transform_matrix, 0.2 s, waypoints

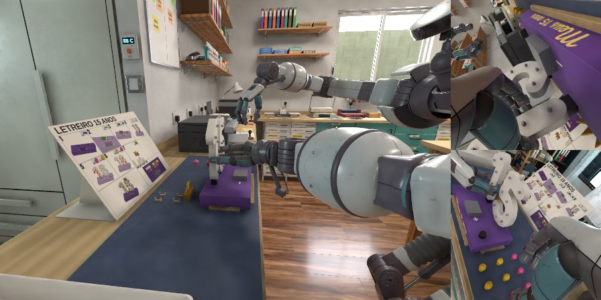R 697 -297 217, 1 0 -100, 76 64 1, 45, tips 21 25 153, 34 90 155, 9 91 154. L 793 65 148, 99 -2 -11, 2 100 1, 39, tips 22 -28 153, 34 -87 155, 9 -87 155. Base. Camera 683 716 354, 12 -96 -27, -99 -13 0
right matrix: -0.645 0.764 0.010 0.697 0.764 0.645 -0.001 -0.297 -0.007 0.007 -1.000 0.217; gripper: 0.045; thumb: 0.021 0.025 0.153; index: 0.034 0.090 0.155; middle: 0.009 0.091 0.154
left matrix: -0.110 0.020 0.994 0.793 0.016 1.000 -0.018 0.065 -0.994 0.014 -0.111 0.148; gripper: 0.039; thumb: 0.022 -0.028 0.153; index: 0.034 -0.087 0.155; middle: 0.009 -0.087 0.155
base: 0.000 0.000 0.000

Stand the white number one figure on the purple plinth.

right matrix: -0.647 0.762 0.011 0.697 0.762 0.647 -0.003 -0.296 -0.010 0.006 -1.000 0.217; thumb: 0.021 0.025 0.154; index: 0.034 0.090 0.154; middle: 0.009 0.089 0.154
left matrix: -0.114 0.020 0.993 0.793 0.015 1.000 -0.018 0.065 -0.993 0.013 -0.114 0.132; gripper: 0.024; thumb: 0.022 -0.045 0.150; index: 0.033 -0.080 0.153; middle: 0.009 -0.079 0.152
base: 0.000 0.001 0.000
